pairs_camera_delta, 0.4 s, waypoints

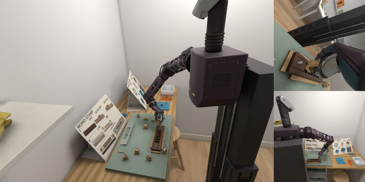R 163 222 1148, -6 100 -2, 81 3 -59, 19, tips 13 22 104, 20 54 105, 5 54 105, -8 34 48, -18 34 43. Base. Camera 835, -11 -89 -45

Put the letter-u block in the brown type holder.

position x=-3 y=+32 z=-24 rotation rx=-2.0 ry=-18.4 rz=-9.7 grip=-15 thumb thumb_x=+2 thumb_y=+18 thumb_z=-6 index index_x=-2 index_y=-9 index_z=-3 middle middle_x=+0 middle_y=-8 middle_z=-3 ring ring_x=+0 ring_y=+0 ring_z=+0 little little_x=+0 little_y=+1 little_z=-1 | base forward=+0 left=+0 turn_left=+0.0
